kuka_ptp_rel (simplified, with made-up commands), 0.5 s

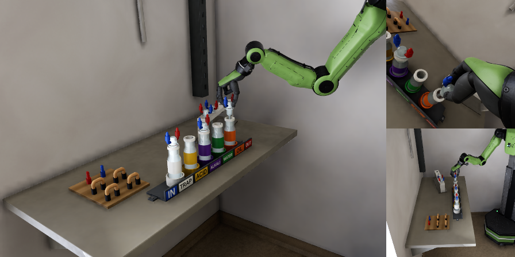R joints 22 19 98 -89 23, 568 -321 986, -5 -6 -100, 89 -45 -2, 18, tips 16 29 125, 23 60 125, 7 64 125, -10 43 56. Torso joints 811. Base. Camera 735 974 1344, -2 -94 -33, -100 3 -4

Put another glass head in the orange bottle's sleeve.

PTP_REL {A1 -1.93, A2 -0.39, A3 -3.13, A4 5.37, A5 -0.21}
GRIP(2.7)
SET_thumb({thumb_x -1.1, thumb_y -0.9, thumb_z 0.0})
